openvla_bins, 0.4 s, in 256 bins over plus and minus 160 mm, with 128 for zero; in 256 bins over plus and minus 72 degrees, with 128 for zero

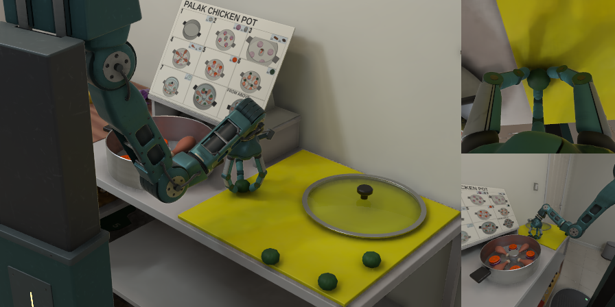R 31 81 1922, -1 89 46, 16 45 -88, 35, tips 0 -25 152, 23 13 152, -23 13 152. Base. Camera 978, 1 -89 -46

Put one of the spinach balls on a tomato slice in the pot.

128 123 125 128 128 128 35 128 128 128 128 128 128 128 128 128 128 128 128
